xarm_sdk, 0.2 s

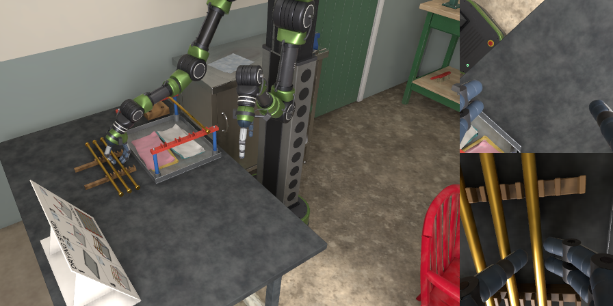R 719 -107 832, 12 0 -99, -99 0 -12, 17, tips 0 -18 145, 12 16 147, -12 16 147. L 404 375 1077, 0 0 -100, 71 71 0, 113, tips 0 66 146, 12 -64 146, -12 -64 147. Base. Camera 1105 1302 1918, -45 -66 -61, -82 57 0
right.set_servo_cartesian([719.4, -106.7, 832.2, -173.0, 0.2, -90.2])
right.set_gripper_position(112)
right.move_thumb(0.0, -17.6, 145.2)
right.move_index(11.5, 16.2, 146.6)
right.move_middle(-11.5, 16.0, 146.9)
left.set_servo_cartesian([403.9, 374.5, 1077.5, 179.9, -0.1, 134.9])
left.set_gripper_position(759)
left.move_thumb(0.0, 65.7, 145.7)
left.move_index(11.5, -64.0, 146.4)
left.move_middle(-11.5, -64.0, 146.8)
base.move(0.0, 0.0, 0.0)

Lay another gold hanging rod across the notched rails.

right.set_servo_cartesian([719.8, -106.7, 828.5, -173.0, 0.2, -90.2])
right.set_gripper_position(115)
right.move_thumb(0.0, -18.1, 146.0)
right.move_index(11.5, 16.6, 146.7)
right.move_middle(-11.5, 16.7, 146.4)
left.set_servo_cartesian([403.8, 374.5, 1077.5, 179.9, -0.2, 134.9])
left.move_thumb(0.0, 64.7, 145.8)
left.move_index(11.5, -64.1, 146.3)
left.move_middle(-11.5, -64.5, 146.7)
